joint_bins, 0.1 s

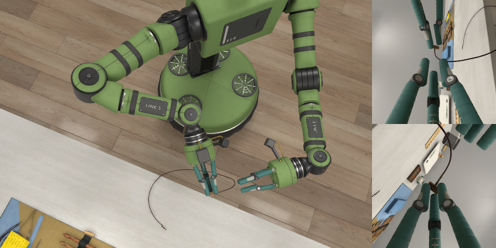R joints -47 108 43 137 23 -62 122, 542 -294 162, 93 -8 -36, 26 85 46, 14. L joints 61 -11 -25 47 -81 71 -124, 564 -200 162, -11 -99 -4, -60 10 -79, 20. Torso joints 533. Camera 559 -385 1105, -23 10 -97, 38 92 1

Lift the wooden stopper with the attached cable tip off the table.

128 128 128 128 128 128 128 0 128 128 128 128 128 128 128 49 128
